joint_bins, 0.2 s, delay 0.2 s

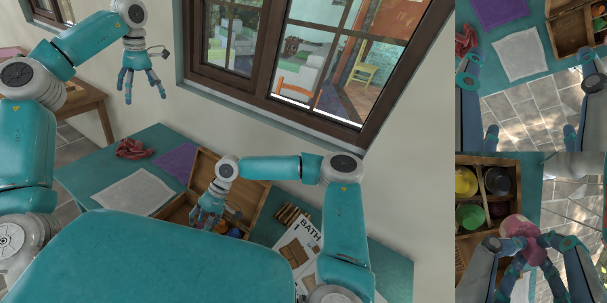R joints 97 33 -86 107 123 -63 -28, 285 13 195, -40 24 -89, -28 89 37, 21, tips 0 -15 122, 17 0 123, 0 20 123, -16 0 122. L joints 121 55 -83 58 -65 116 -57, 500 282 506, 0 0 -100, 0 -100 0, 126, tips 0 73 123, 73 0 123, 0 -73 123, -73 0 123. Torso joints 462. Base. Camera -104 -91 811, 78 10 -61, 20 -97 10

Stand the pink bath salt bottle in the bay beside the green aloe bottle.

130 128 124 129 129 132 127 13 128 128 128 128 128 128 129 128 128 128 128 128 129 127 128 125 128 130 127 255 128 128 128 128 128 128 128 128 128 128 128 128 125 128 128 128
